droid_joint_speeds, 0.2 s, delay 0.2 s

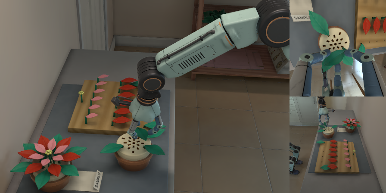R joints -1 33 83 -16 50 134, 579 -40 154, 11 -21 -97, -55 -83 11, 43, tips 0 -30 147, 25 14 147, -25 14 147. Torso joints 254. Base. Camera 514 913 976, 5 -81 -59, -100 -7 2

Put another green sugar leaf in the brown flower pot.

[-0.17, 0.25, -0.38, -0.02, 0.33, 0.74, 0.72, 0.000, 0.000, 0.000, 0.000, 0.000, 0.000, 0.000, 0.000, 0.000, 0.000, 0.000, 0.000, 0.00]
